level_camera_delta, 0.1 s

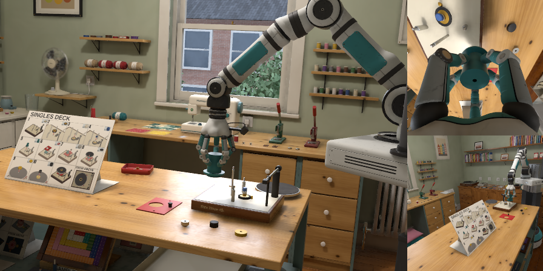R 56 357 1525, -1 100 0, -97 -1 -23, 44, tips 0 -31 145, 29 -9 145, 17 24 145, -17 24 145, -29 -9 145. Base. Camera 538, 1 17 98, 100 -5 0

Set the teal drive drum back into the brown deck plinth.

R529471529500500499485t500513494i481506491m488484491r512485491l519507491 B500500500
